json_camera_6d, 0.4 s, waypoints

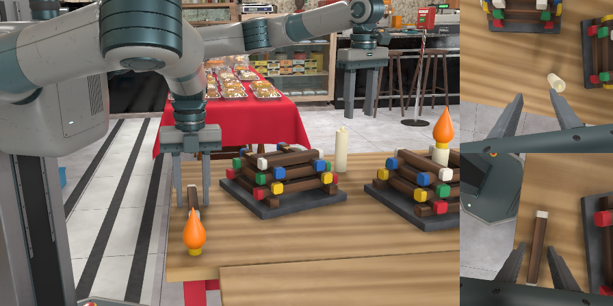R -82 103 994, 1 95 30, 99 -5 11, 46. L 340 -108 1180, 2 95 30, -90 14 -40, 56. Base. Camera 1213, -2 -95 -30
{"right": {"position": [-0.082, 0.103, 0.994], "rotation": [-0.115, -0.299, 0.947, 0.993, -0.045, 0.106], "gripper": 0.046}, "left": {"position": [0.340, -0.108, 1.180], "rotation": [0.425, 0.262, -0.866, -0.905, 0.142, -0.401], "gripper": 0.056}, "base": [0.000, 0.000, 0.000]}

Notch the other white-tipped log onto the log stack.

{"right": {"position": [-0.083, 0.105, 0.995], "rotation": [-0.115, -0.295, 0.949, 0.993, -0.048, 0.105], "gripper": 0.000}, "left": {"position": [0.340, -0.108, 1.180], "rotation": [0.426, 0.261, -0.866, -0.905, 0.142, -0.402], "gripper": 0.056}, "base": [0.000, 0.000, 0.000]}
